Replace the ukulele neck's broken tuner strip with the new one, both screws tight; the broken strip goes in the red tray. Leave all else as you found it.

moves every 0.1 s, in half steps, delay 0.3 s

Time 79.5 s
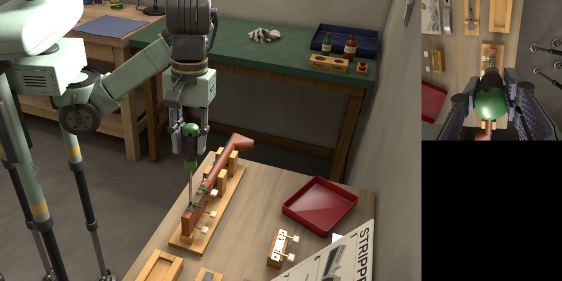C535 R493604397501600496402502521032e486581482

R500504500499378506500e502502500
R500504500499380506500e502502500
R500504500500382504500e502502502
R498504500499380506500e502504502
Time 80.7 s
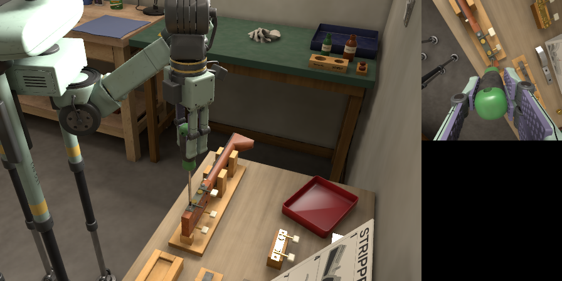C535 R492604398500600496573497432032e486581482

R500504500500494500500
hold
hold
R502496500e504506496
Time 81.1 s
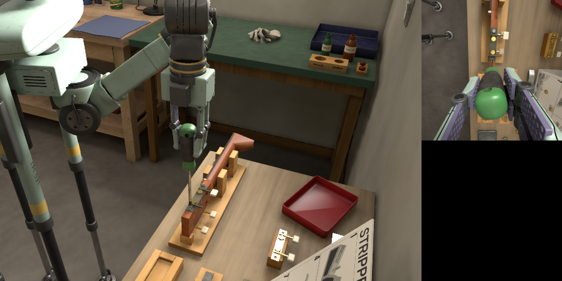C535 R492604398500600496595499468032e485580482

R502488500500508500500e507508491
R500488500500548498500e513520485
R500494500500592496500
R502500500500614496500e519528486
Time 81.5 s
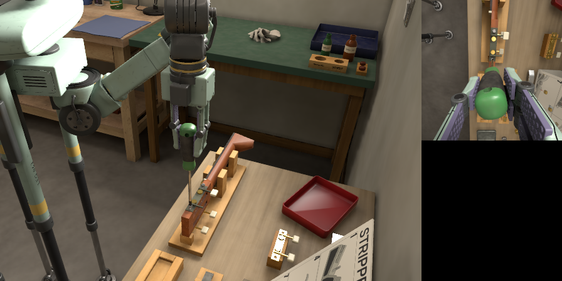C535 R492603398500600496595499468032e486581482

R502502500500620496500e511514493
R500500502501618494500e502504498
R500498500501620494500e500500500
R502500500501618494500e500498500
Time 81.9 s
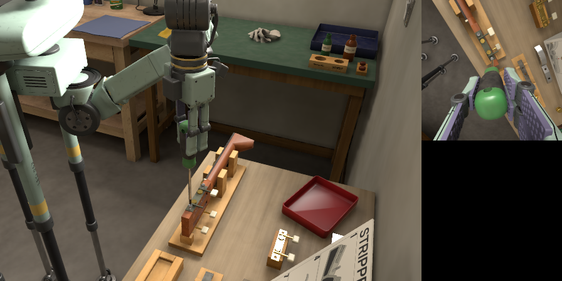C535 R493602398500600496556497417032e489586479

R502500500500620496500e500500500
R502500500500616496500e500500500
R502498498500618496500e500500500
R500500498501620494500e500500500
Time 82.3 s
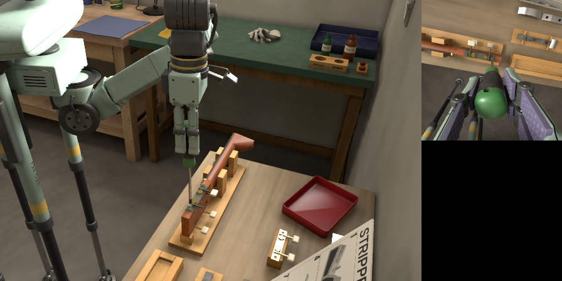C535 R493602398501600496472497404032e490586478

R500500498501620494500e500502500
R500500498500620496500e500500500
R500500498500620496500e500500498
R498500498500618496500e500500498
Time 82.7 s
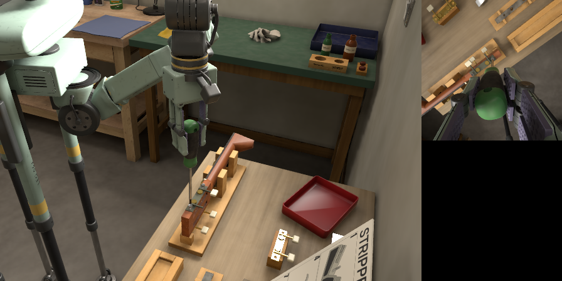C535 R493602398501600496409499458032e490586478

R498500500501616494500e500500498
R500498500501618494500e500500498
R500500500500618496500e500500498
R498500498502618496500e500500496
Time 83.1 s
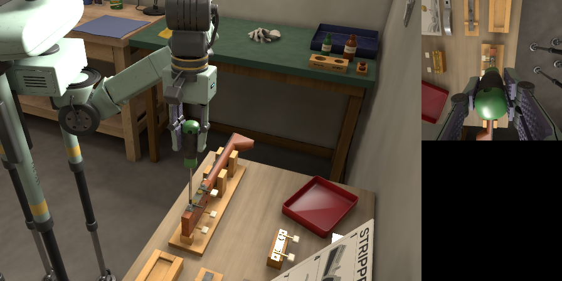C535 R493602397500600496410502543032e490586478

R498500498500616496500e500498498
R498498500500618496500e498498502
R498500502500610496500e500500502
R500508502500570496500
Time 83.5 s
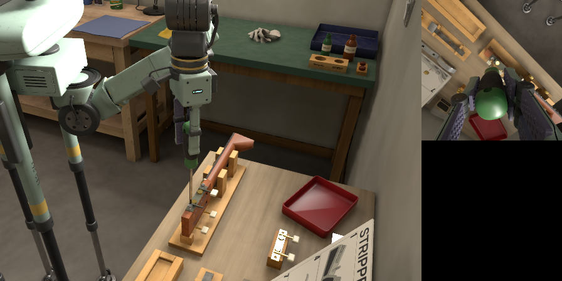C535 R493602397500600496474504596032e490587478

R500516500500520498500
R500512500500456502500e491486513
R502504500500408504500e476466520
R502504500499384506500e483476513
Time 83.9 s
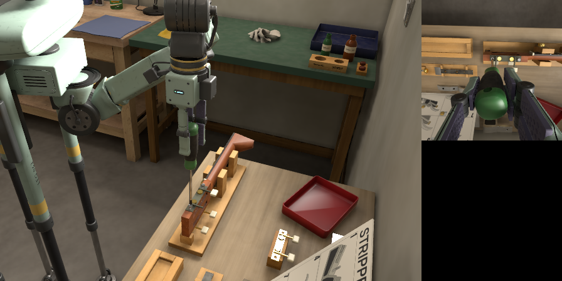C535 R492603397500600496536504593032e490587478

R502506498501380506500e494492503
R502506500501378506500e500498502
R502506500499378506500e493490507
R502506502499380506500e491490509
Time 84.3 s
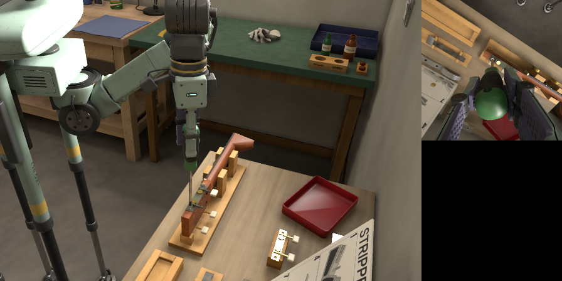C535 R493604397501600495473505596032e487583481

R502506500499378506500e495496506
R502506500499380506500e502500502
R502506502499380506500e502502500
R500506502499380506500e502504502
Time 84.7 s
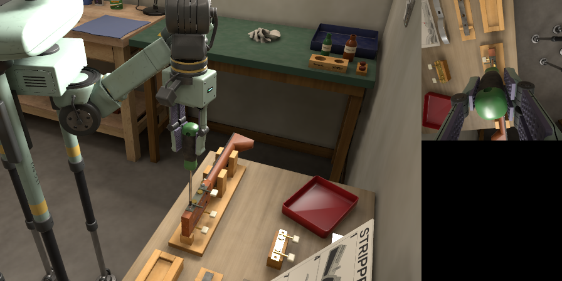C535 R493604397501600495408503540032e486581482

R500506502499380506500e502502500
R500506500501380506500e502502500
R500506500499378506500e502502500
R500506500499380506500e502504500
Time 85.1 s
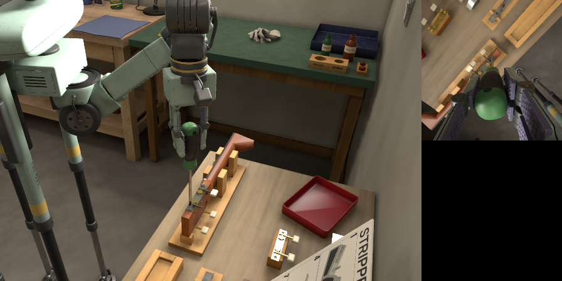C535 R493604398501600495410499456032e486581482

R500506500499380506500e502504500
R498506500499378506500e502502500
R498504500500386504500e502502500
R500492500500428504500e503502494
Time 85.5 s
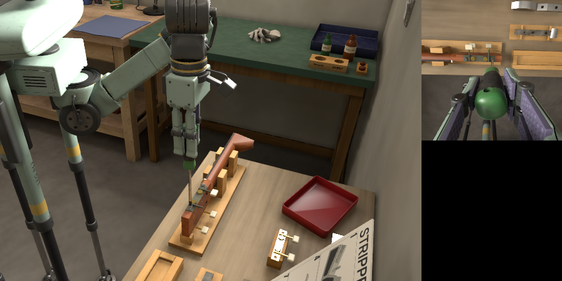C535 R493604398501600496476496403032e486581482

R500482498500472502500e503502490
R500484498
hold
hold
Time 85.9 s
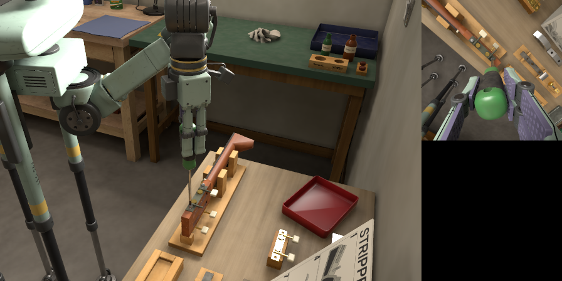C535 R493603398500600496540496408032e486581482

hold
R532498529500544498500
R565498556500586496500e519534532
R582500567500604498500e510524543
R581504565502604496500e498506544
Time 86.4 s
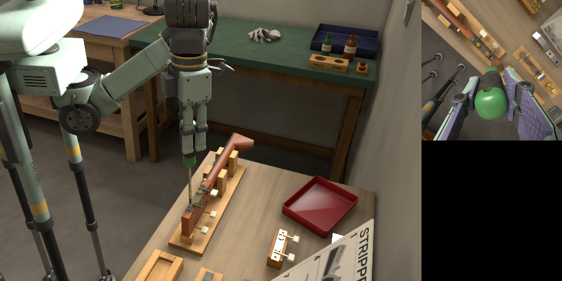C535 R493601398501600496540496409032e486581481

R573512557506606495500e495498536
R568526548510604495500e496500522
R563544534518604496500e501506506
R558560525524606496500e506510495
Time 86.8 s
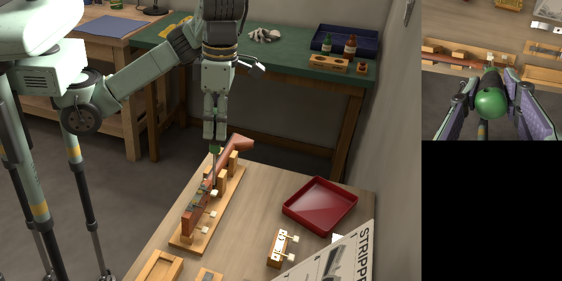C535 R508601411500600496473496404032e488585489

R553568517528604500500e509512485
R549572514530602503500e514516481
R549574512531600509500e516520477
R545574510531594511500e518524475
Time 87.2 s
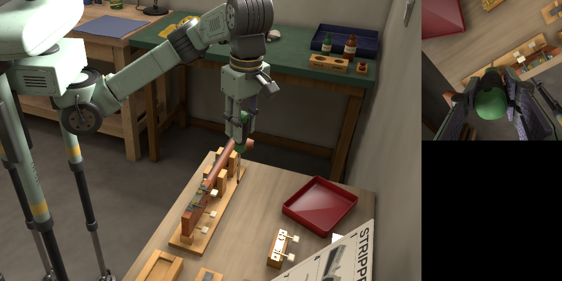C535 R521610419503600507414506450032e489587491

R530566505521564510500e515526485
R511558491508532505500
R491552463496512504500
R476550434487504507500
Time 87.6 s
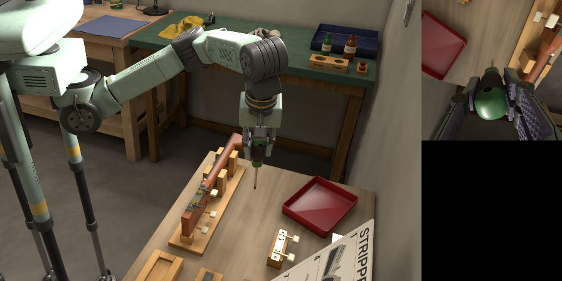C535 R532626422509596525402504520032e492591486

R473562423481500508500
R474572429479500506500
R477576440477500506500
R480580448479500508500
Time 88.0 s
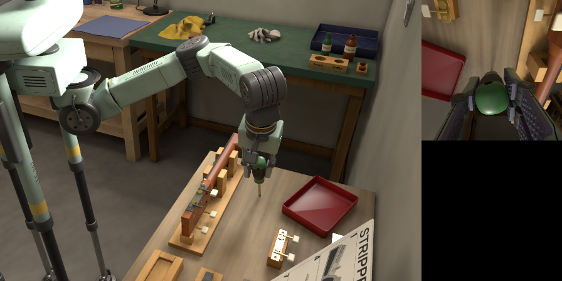C535 R531636415509597524406500535033e495596483

R485580461481500508500
R488580471481500506500
R493564483486498505500
R495546492490498505513
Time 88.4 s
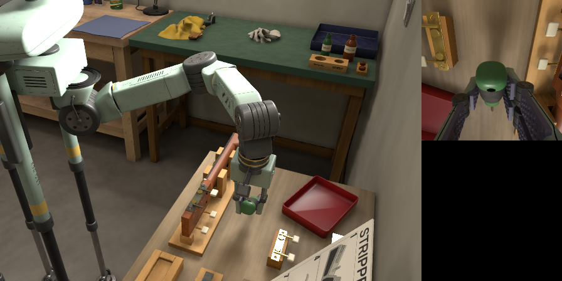C535 R526652402504599511406500535031e499606481

R496526496494500503500
hold
R502498500498500500500
hold
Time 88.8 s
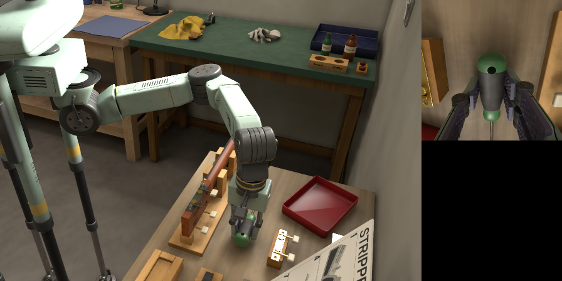C535 R525666397500600502406500534032e501615483

R500500500
hold
hold
hold
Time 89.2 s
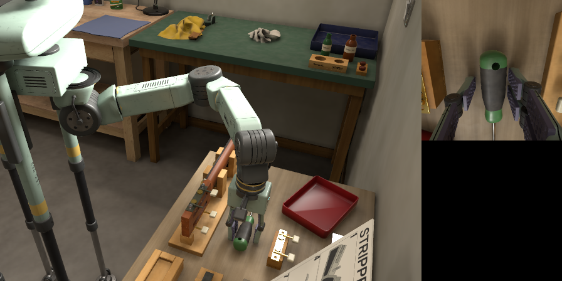C535 R525667397500600500406500534044e501616484

R500468500
R500434502500506500475
R494412503500532500500
R487412509500560500500
R481412512500578500500
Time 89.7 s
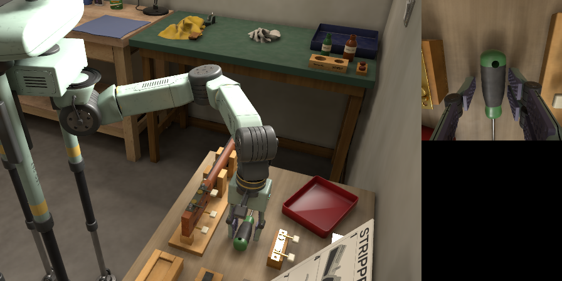C535 R525663397500600500406500535044e501615484

R475420516500582500500
R466434521502588500500e491474513
R457450528502590500500e486466527
R449470536500590500500
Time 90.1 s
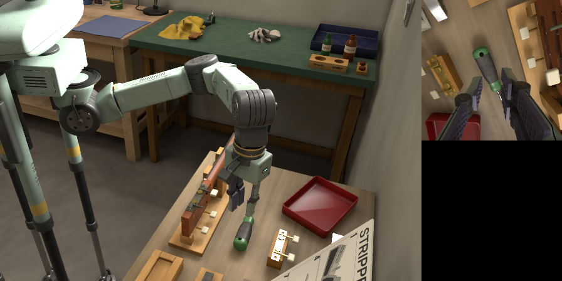C535 R521644399500600499430501572021e499607484

R442486539500590500500
R436502543502590502500e490496549
R436510541502584502500e490498547
R460510527502552502500
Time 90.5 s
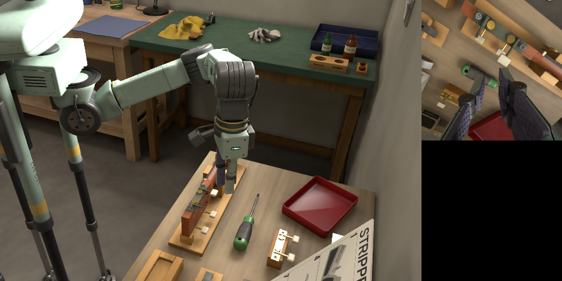C535 R512635406501600499489501599019e497602489

R485506511500520502500
hold
hold
R500514500502500500500
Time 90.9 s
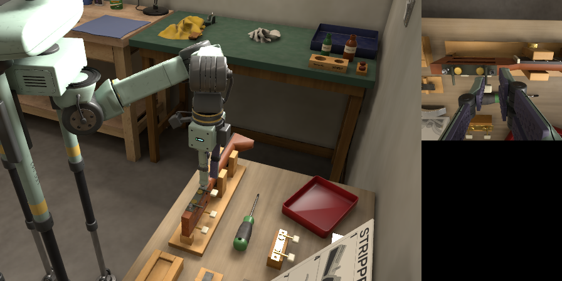C535 R501636412500600500537500593019e495603498

R500528500
R500530500
R500520500
hold
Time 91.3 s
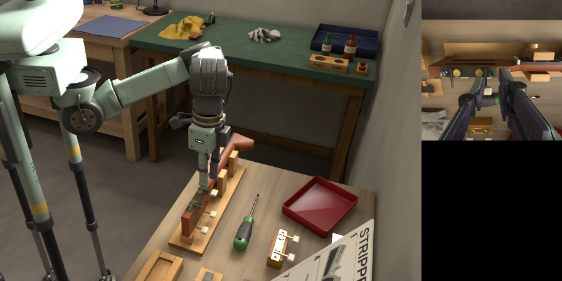C535 R501638413500600500537500593019e495604498

hold
R500502500500500500481
hold
hold
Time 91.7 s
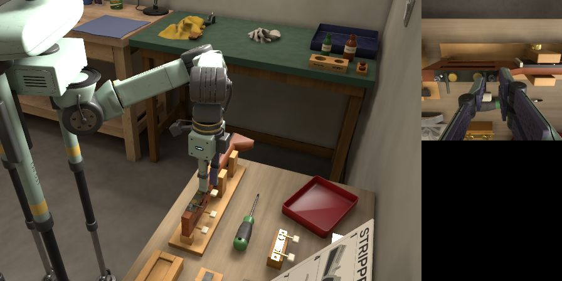C535 R501641413500600500537500593019e496606499

R500502500
hold
hold
hold
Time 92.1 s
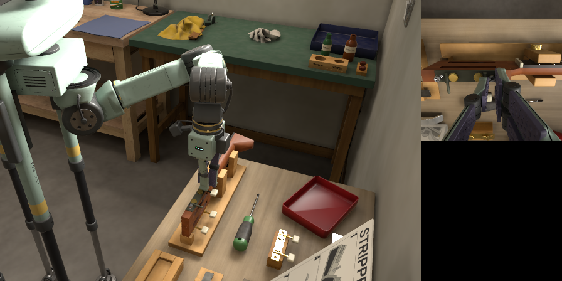C535 R501641413500600500537500593008e496606499

hold
R500488500
R506476497
R538472483
R573482470
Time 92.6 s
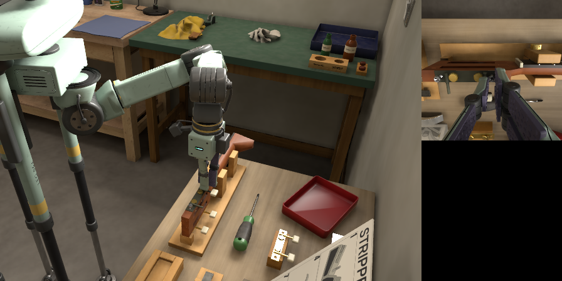C535 R501641413500600500537500593007e496606499

R589504464
R591526464
R589538464500502498500
R587542463
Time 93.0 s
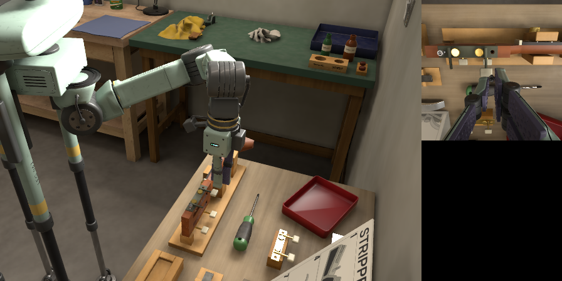C535 R511637408499600500537500593007e496604494

R585544463
R585544465
R587546463
R583544467498502496500
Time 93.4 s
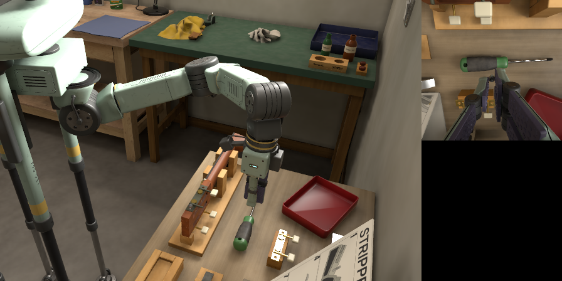C535 R530645401498600501538500593007e499608483

R552528478
hold
R502500500500500498500
hold
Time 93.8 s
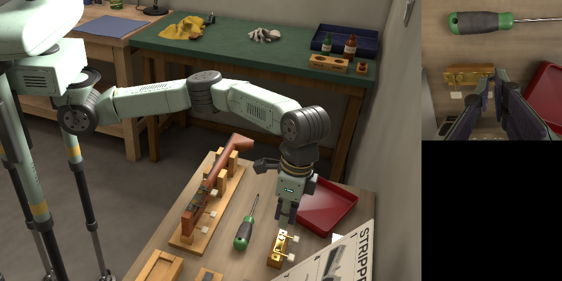C535 R547653394499600501539500592007e500613469

hold
R500510498500498500500
R500520498498496500500
R500522500
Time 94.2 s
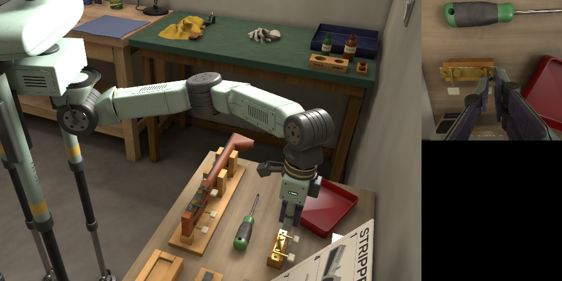C535 R548654394500600501539499592007e500613468

R500514502
R500508500
R502506500
hold
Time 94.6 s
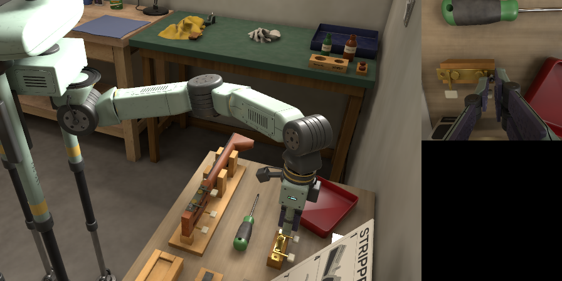C535 R548657394500600500537500593007e501615469

hold
hold
R498500500500500500511
hold
hold
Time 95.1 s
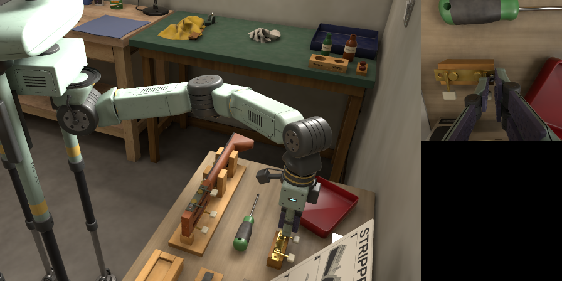C535 R548658394500600500537500593007e501616469

hold
R500494500
R500482500
R482464500
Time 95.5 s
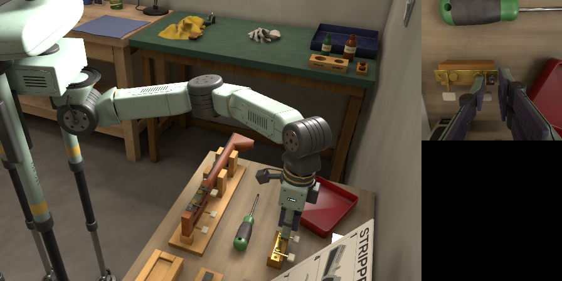C535 R548658394500600500537500593019e501616469

R450444502
R421434503
R409436502
R403444504
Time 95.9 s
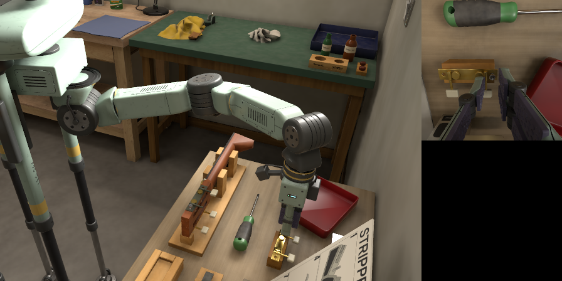C535 R546655394500600500537500593019e500614469

R399456503
R395468503
R393480503
R389488502
